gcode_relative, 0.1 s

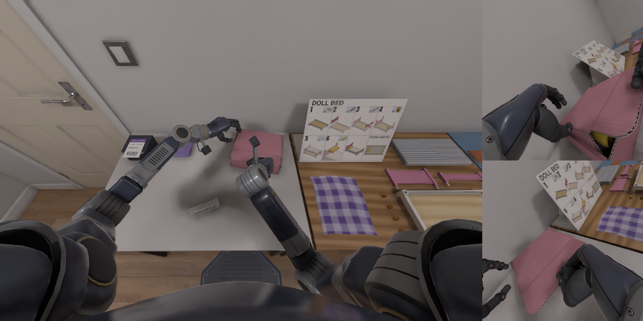R 475 -49 938, 63 40 -66, 29 -92 -28, 0, tips 21 44 80, 18 46 124, 6 44 74, -10 40 66, -22 39 60. L 603 32 942, 27 -49 -83, -55 63 -55, 38, tips 15 -23 124, 23 -75 125, 6 -76 125, -10 -40 65, -22 -39 59. Base. Head 0 56. Camera 104 1 1488, 56 0 -83, 0 -100 0

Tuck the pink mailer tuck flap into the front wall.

T1 G91 G1 X-0.8 Y0.2 Z-5.0
T2 G91 G1 X7.9 Y-7.2 Z0.2 A1.2 B0.7 C1.4 S33.5
T2 M100 (thumb) 0.0 -2.9 0.5
T2 M100 (index) 0.0 1.7 0.7
